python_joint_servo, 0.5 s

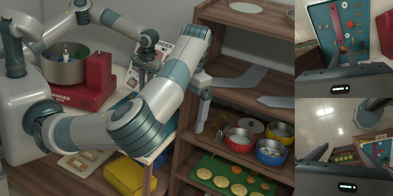R joints -1 121 29 108 -51 102 -149, 400 -451 385, 0 0 -100, 0 100 0, 128. L joints 112 16 -108 88 -69 79 -93, 626 26 158, 1 0 -100, -34 94 -1, 26. Torso joints 625. Base. Camera -260 -1080 1012, 54 66 -53, 80 -60 7
right.servo_j([-0.026, 2.119, 0.506, 1.889, -0.888, 1.778, -2.596])
right.gripper.move(0.128)
left.servo_j([1.951, 0.274, -1.882, 1.543, -1.200, 1.382, -1.621])
left.gripper.move(0.026)
torso.move(0.625)
base.move(0.000, 0.000, 0.000)

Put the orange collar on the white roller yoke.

right.servo_j([-0.026, 2.119, 0.505, 1.888, -0.889, 1.779, -2.597])
left.servo_j([2.113, 0.520, -1.840, 1.746, -1.112, 1.512, -1.677])
left.gripper.move(0.012)
